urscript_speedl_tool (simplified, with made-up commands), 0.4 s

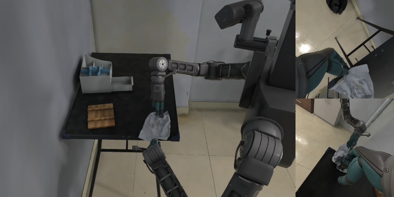R 76 876 1052, 4 100 6, -10 6 -99, 50, tips 15 15 124, 24 79 125, 6 80 126, -10 40 66. L 40 948 884, 10 10 99, 1 -99 10, 0, tips 16 -43 125, 22 -54 127, 4 -44 123, -12 -47 122. Base. Camera 1737, 1 61 79, 100 -2 0

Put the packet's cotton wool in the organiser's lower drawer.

right: speedl(in_tool([-0.002, 0.004, 0.044, 0.00, -0.01, 0.01]), a=5)
right: rq_move(122)
right: set_thumb([0.000, 0.000, 0.000])
right: set_index([0.000, 0.000, 0.000])
right: set_middle([0.000, 0.000, 0.000])
right: set_ring([0.000, 0.000, 0.000])
left: speedl(in_tool([0.000, 0.000, 0.000, 0.00, 0.00, 0.00]), a=5)
left: rq_move(255)
left: set_thumb([0.000, 0.000, 0.000])
left: set_index([0.000, 0.000, 0.000])
left: set_middle([0.000, 0.000, 0.000])
left: set_ring([0.000, 0.000, 0.000])
set_base([0.000, 0.000, 0.000])
